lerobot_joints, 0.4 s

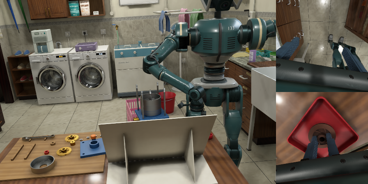R joints 68 33 -99 88 -109 69 -19, 455 -145 845, 1 0 -100, -98 19 -1, 23. L joints -18 116 21 105 114 -84 23, 395 406 1168, 0 0 -100, 0 -100 0, 110. Torso joints 494. Base. Camera 1600 -238 1463, -93 -16 -33, -15 99 -6
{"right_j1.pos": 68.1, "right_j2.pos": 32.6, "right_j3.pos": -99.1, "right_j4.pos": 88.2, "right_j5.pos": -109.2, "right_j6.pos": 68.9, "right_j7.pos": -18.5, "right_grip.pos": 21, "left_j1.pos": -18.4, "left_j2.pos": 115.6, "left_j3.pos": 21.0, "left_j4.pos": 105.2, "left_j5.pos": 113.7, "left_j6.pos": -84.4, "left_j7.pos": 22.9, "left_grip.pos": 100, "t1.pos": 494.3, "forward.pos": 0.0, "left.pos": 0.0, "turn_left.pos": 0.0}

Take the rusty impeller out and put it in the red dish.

{"right_j1.pos": 68.1, "right_j2.pos": 32.6, "right_j3.pos": -99.1, "right_j4.pos": 88.2, "right_j5.pos": -109.1, "right_j6.pos": 69.0, "right_j7.pos": -18.6, "right_grip.pos": 0, "left_j1.pos": -18.4, "left_j2.pos": 115.6, "left_j3.pos": 21.1, "left_j4.pos": 105.2, "left_j5.pos": 113.7, "left_j6.pos": -84.5, "left_j7.pos": 22.9, "left_grip.pos": 100, "t1.pos": 494.2, "forward.pos": 0.0, "left.pos": 0.0, "turn_left.pos": 0.0}
